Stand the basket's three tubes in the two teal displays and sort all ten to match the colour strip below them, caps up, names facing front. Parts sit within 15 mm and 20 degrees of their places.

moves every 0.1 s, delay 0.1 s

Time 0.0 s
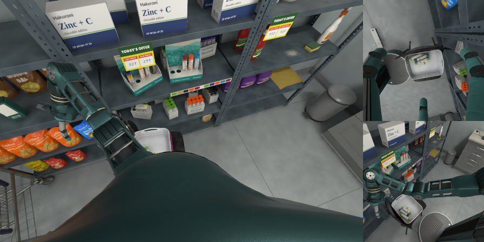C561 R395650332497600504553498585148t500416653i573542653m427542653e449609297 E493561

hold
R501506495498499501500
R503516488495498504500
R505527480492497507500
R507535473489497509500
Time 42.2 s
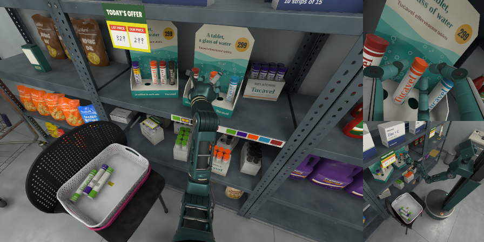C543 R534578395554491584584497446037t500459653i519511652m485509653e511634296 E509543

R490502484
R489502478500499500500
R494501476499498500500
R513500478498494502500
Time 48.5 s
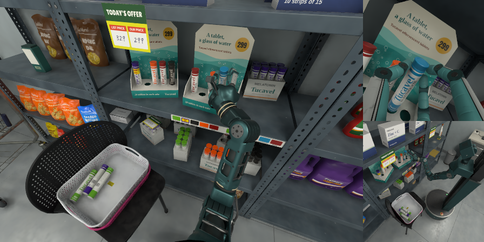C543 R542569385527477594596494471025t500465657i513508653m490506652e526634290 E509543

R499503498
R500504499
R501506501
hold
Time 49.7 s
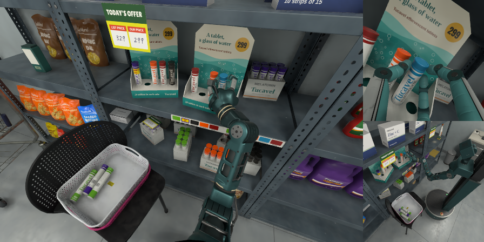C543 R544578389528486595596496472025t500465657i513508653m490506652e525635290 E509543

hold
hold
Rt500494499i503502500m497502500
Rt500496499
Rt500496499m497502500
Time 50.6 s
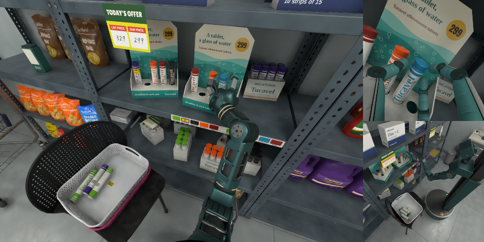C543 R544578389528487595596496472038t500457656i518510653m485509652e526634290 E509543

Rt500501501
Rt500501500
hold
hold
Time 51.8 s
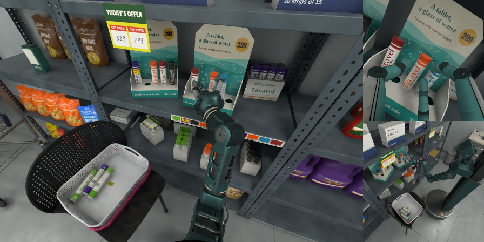C543 R526579388523495597597498476038t500465654i522513653m482511652e518636291 E509543

R469498520496496503500
R479498513497497502500
R490499507
hold
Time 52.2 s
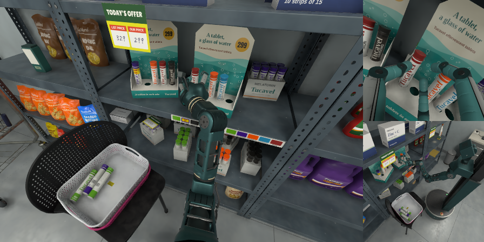C543 R516579395520500598598500480037t500466653i522513653m482511652e514632297 E509543

R500500500
hold
Rt500493499i497498500m503498500
hold
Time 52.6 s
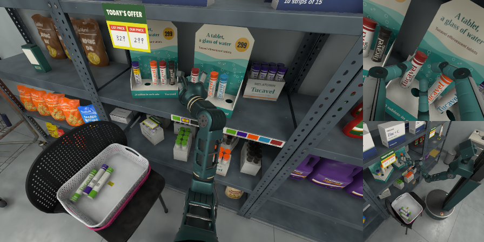C543 R516579395520500598598500480037t500466653i522513653m482511652e514632297 E509543

hold
hold
hold
hold
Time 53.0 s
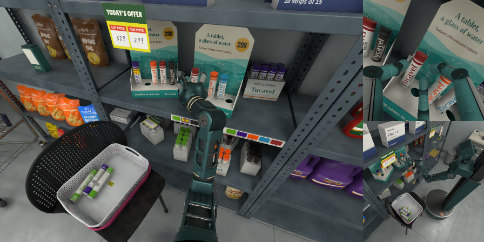C543 R516579395520500598598500480037t500459652i519511653m485509652e514632297 E509543

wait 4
R502500509499501500500
R503499518
R503499520499501500500
R503500517
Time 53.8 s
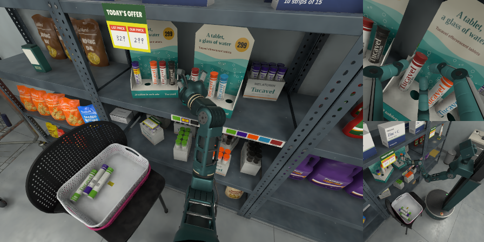C543 R517579400521501598598500479037t500459652i519511653m485509652e514629300 E509543

R503500514
R503500512
R502500508
hold
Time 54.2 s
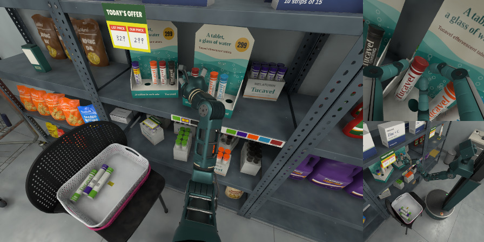C543 R518579405521501598598500479037t500459652i519511653m485509652e514627302 E509543

hold
hold
Rt500504502i496498500m503498500
Rt500505501
Rt500506501i496498500m503498500
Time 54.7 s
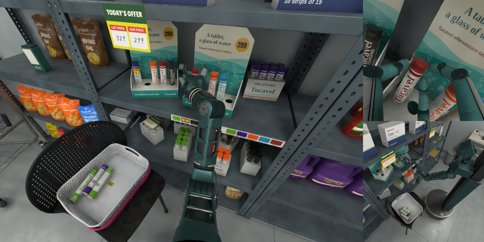C543 R518579406521501598598500479035t500460653i518510653m485508652e514627302 E509543

Rt500506501m503498500
Rt500506501i498499500m503498500
Rt500506501i497498499
Rt500506501i496498499m504498500
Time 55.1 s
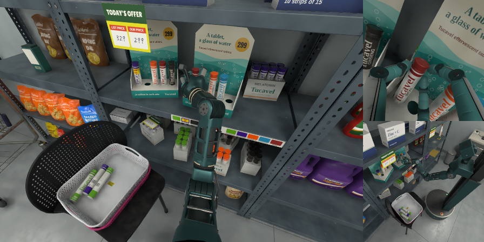C543 R518579406521501598598500479028t500465655i515509653m488507653e514627302 E509543

Ri495497498m505497499
Rt500507500i494497497m506497498
Rt500508499m505497497
hold
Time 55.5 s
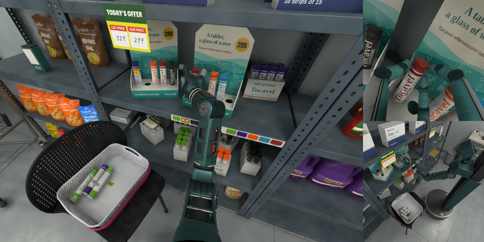C543 R518579406521501598598500479026t500465657i514508653m489506654e514627302 E509543

hold
R499499497503501498500
R497498493507501495500
R495496490511500494500
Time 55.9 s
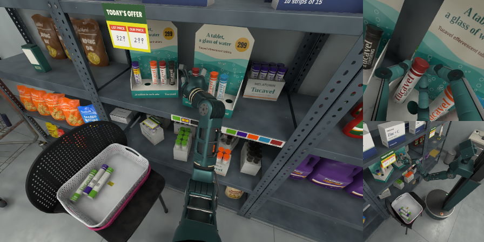C543 R518579406521500598598499479025t500466657i513508652m489506653e514628302 E509543

R494494488512500494500
R495483489509500495500
R495474489506500497500
R493472482504500498500
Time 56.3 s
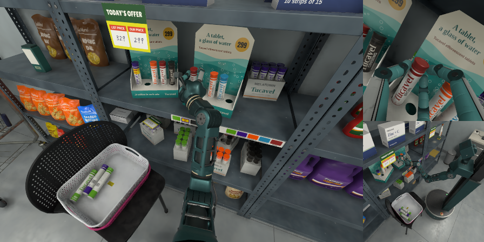C543 R516575401521483596597494478025t500466657i513508652m489506653e512632297 E509543

R491476474502501499500
R500483465
R512490460501502500500
R530491465
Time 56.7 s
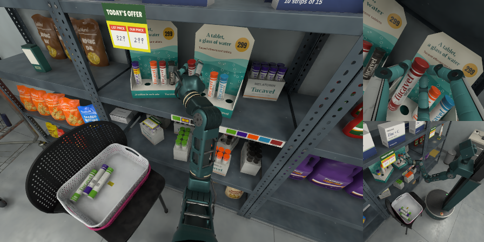C543 R514565390521479596597493477025t500466657i513508652m489506653e512632298 E509543

R542490473500501501500
R549489476500502501500
R548489478
R548493483500502500500
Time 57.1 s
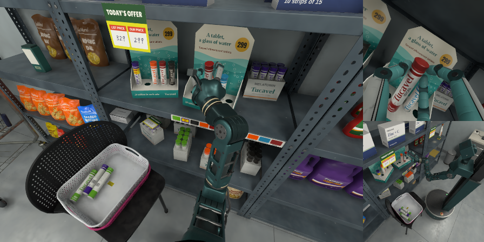C543 R529560377524479595597494475024t500466657i513508652m490506653e523632294 E509543

R546499492
R535510510500502501500
R522520525501502501500
R510523523
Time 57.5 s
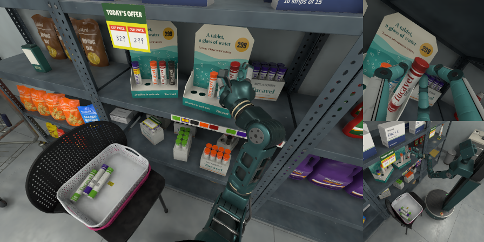C543 R548560374526479594596495472024t500466657i513508652m490506653e534630291 E509543

R504518513500501500500
R502509504
R500503501
hold
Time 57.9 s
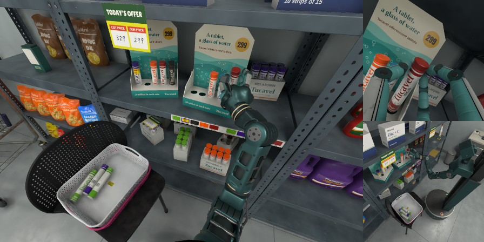C543 R551568381527479594596495471024t500466657i513507652m490506653e532633289 E509543

R500500500
hold
R500499500501498498500
R499499501502497497500
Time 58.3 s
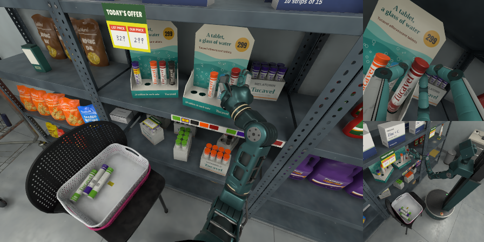C543 R551568381527479594596495471024t500466657i513507652m490506653e532633289 E509543

R500501501
R500502500
R500503500500499500500
R500503501
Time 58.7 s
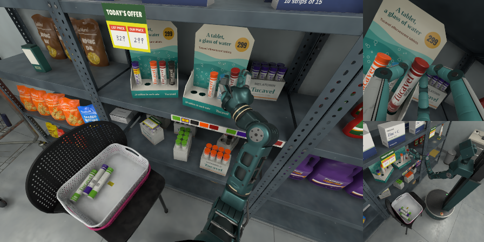C543 R551569381524477594596493474024t500466657i513507652m490506653e532633288 E509543

R500503501
R500502500
R499502499
R499502498
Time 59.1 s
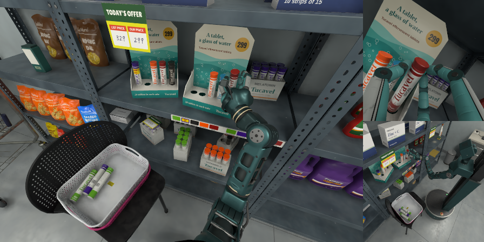C543 R551570381523477594596493474024t500466657i513507652m490506653e532633288 E509543

R500505499
R501507501
hold
hold
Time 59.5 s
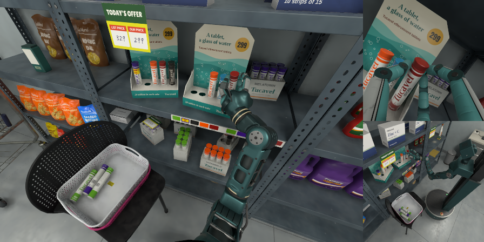C543 R551572381523477594596493474024t500466657i513507652m490506653e531635286 E509543

hold
hold
R502506504497500501500
R504513508495500502500
R504514509494500503500
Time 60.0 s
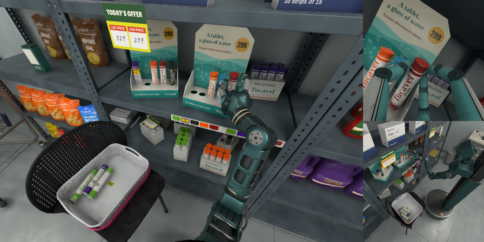C543 R552574382524480595596493475024t500466657i513507652m490506653e532634287 E509543

R503512508494500503500
R502506504
hold
R500500500
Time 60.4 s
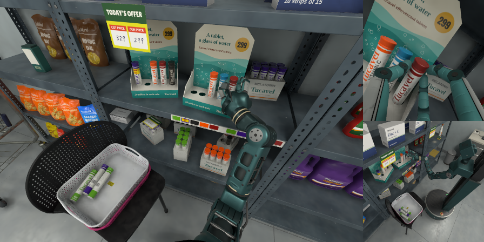C543 R553578385524486596597495475024t500466657i513507652m490506653e532634288 E509543

hold
Rt500494500i503502500m497502500
Rt500495499
Rm497502500
Rt500495499i503502500m497502500
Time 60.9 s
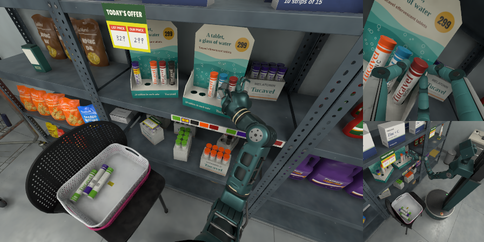C543 R553578385524486596597495475031t500461656i515509652m487507653e532634288 E509543

Rt500496500i503502500m496502500
Ri504502500
Ri504502500
hold
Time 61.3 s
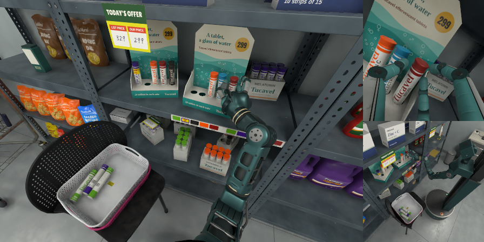C543 R553578385524486596597495475039t500458656i519511652m484509653e532634288 E509543

hold
Rt500500501
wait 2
Rt500501500
R500501499
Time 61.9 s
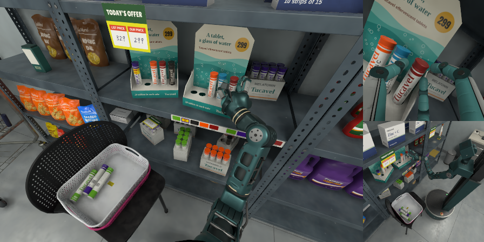C543 R553578385524486596597495475040t500458657i521512652m483510653e532634288 E509543

R498502491t500500499
R495502481
R490503476498501501500t500501499
R484504479496501502500t500505498i501500500m499501500
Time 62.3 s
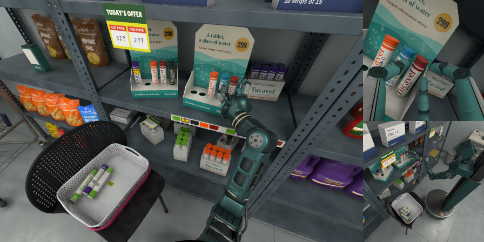C543 R551579378525488596597495474040t500459656i521512652m483510653e530637284 E509543

R471505493492502504500t500505498
R461505508488504506500t500505498
R456503515485505507500t500504498m499501500
R456503517484506507500
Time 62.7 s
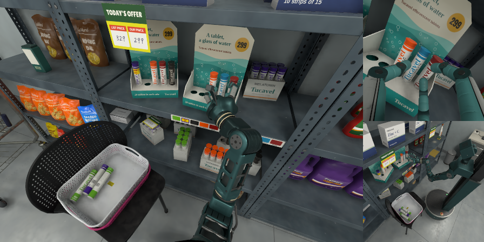C543 R536582379530505595595498470037t500465653i521512652m482510653e523636289 E509543

R457504517485506507500
R456505517485505507500
R456504517484505507500
R457504517484505507500
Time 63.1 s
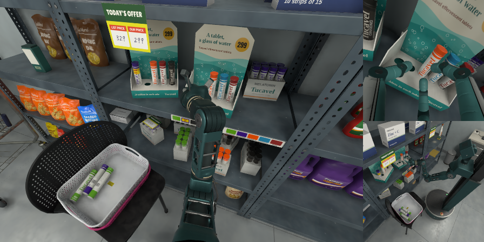C543 R517585387536530588593500462037t500466653i522512652m481511653e509627303 E509543

R459504516486505507500
R462504515487504506500
R470502511489503505500
R479501508493502504500
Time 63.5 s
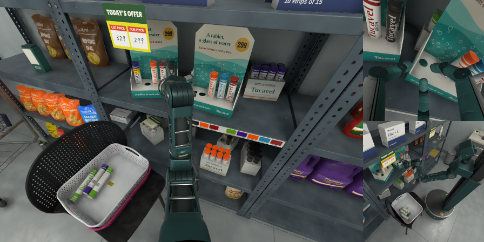C543 R502587392538548579590500457037t500466653i522512652m481511653e499620310 E509543

R490501504497501502500
hold
R500500500
hold
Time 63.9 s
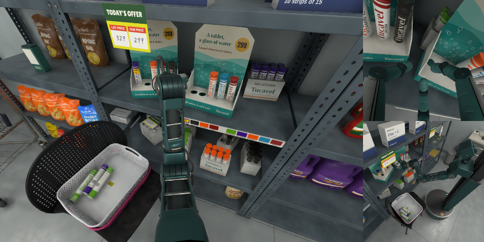C543 R498587394538553576589500455037t500466653i522512652m481511653e495616312 E509543

Rt500504500i504502501m497502500
Rt500504501i505503500m497502499
Rt500504501i505503500m497502499
Rt500504501i504503500m496502499
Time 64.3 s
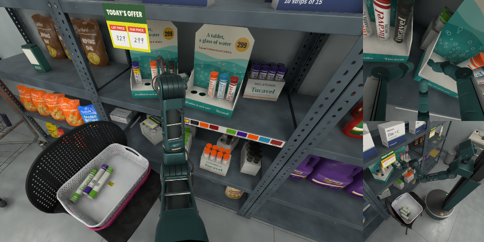C543 R498587394538553576590501456039t500470653i525514652m479512652e495616312 E509543

Rt500506500m495503500
Rt500506500m495503501
Rt500507499m495503500
Rt500507499m497502500
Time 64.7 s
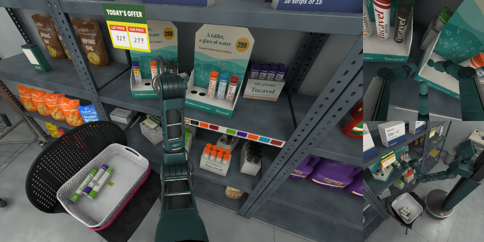C543 R499587394538553576590501456041t500477654i528516652m474515652e495616312 E509543

Rt500506499m498501500
hold
hold
R504504505
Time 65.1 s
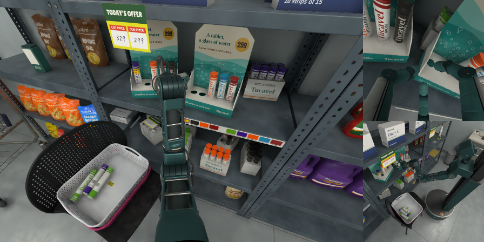C543 R499587394538553576590501456038t500484652i528516652m472516652e495616312 E509543

R507508510
R508509512
R507508512
R506507511
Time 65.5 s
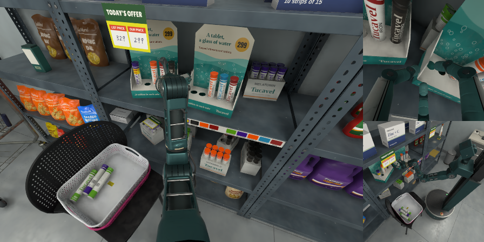C543 R502591398538553576590500455038t500484652i528516652m472516652e498616312 E509543

R505507510
R505507509
R505506509
R503505506m498501501
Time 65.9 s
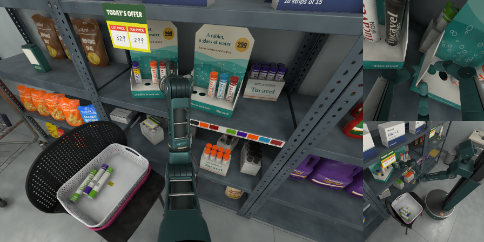C543 R504593403538553576590501456036t500484652i528516652m474515651e499616312 E509543

Rm495503502
Rm493504502
Rm492505502
Rt500508499i494497500m497502502
Rt500514494m503498501
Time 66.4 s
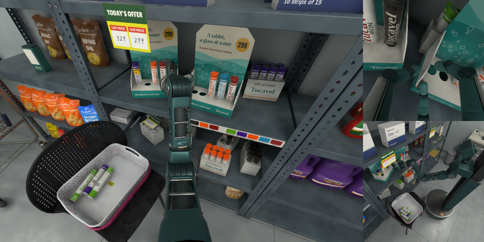C543 R504593403538553576590500456036t500484652i528516652m474515652e499616313 E509543

Rt500514493i495497500m504498501
Rt500514493m504498501
Rt500512494m504498501
Rt500511494m503498501
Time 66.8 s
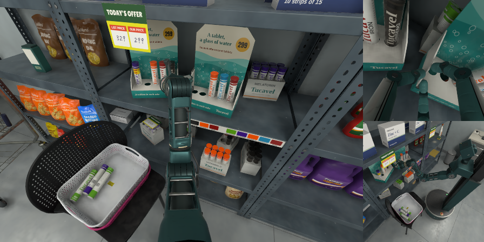C543 R504593403537553576590500456020t500497648i523513652m479512652e499616312 E509543

Rt500512493i499499500
Ri498499500m502499499
Rt500508495m500500498
Ri497498499m496502499
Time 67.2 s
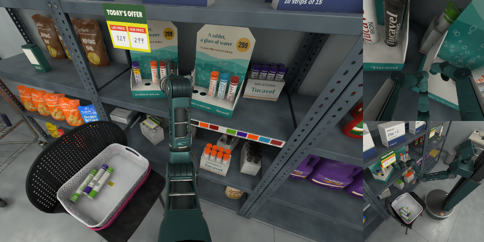C543 R504593403537553577590501456019t500503645i523513653m479512654e499616312 E509543

hold
Ri498499499m501499499
Rm502499499
R504502499i497498498m503498499
R511502497499501500500
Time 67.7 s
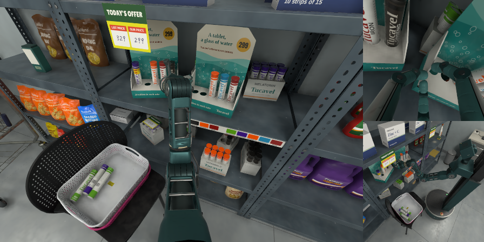C543 R504593403537552577590501456019t500501647i523513653m477513652e499616312 E509543

R519502494i496498498m504498499
R523502492i495497498
R525502491
R525502491
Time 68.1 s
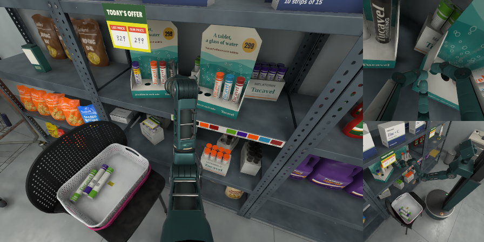C543 R509593401538552576590500456019t500501647i522513652m477513653e503617312 E509543

R525502491
R525502491
R525502491
R525502491
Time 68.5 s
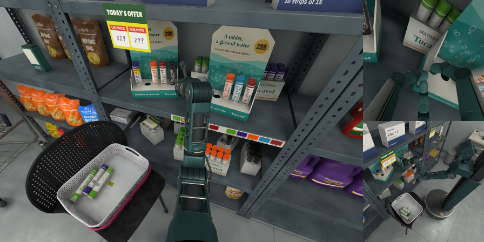C543 R519593397538552576590500456019t500502647i522513652m477513653e510619310 E509543

R525502491499500500500
R525502491499499500500
R525502491
R525502491500499501500
